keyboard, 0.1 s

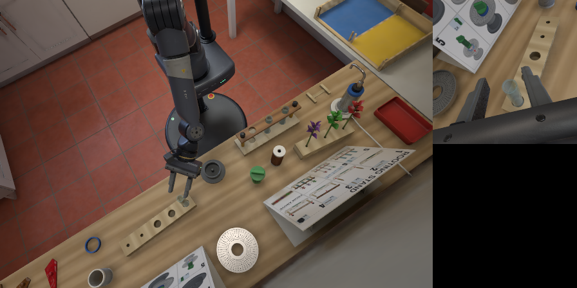R -212 845 199, -28 58 -77, -94 -1 34, 46. Base. Camera 1815, -9 91 40, 100 10 0

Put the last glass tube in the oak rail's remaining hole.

> f5 s1
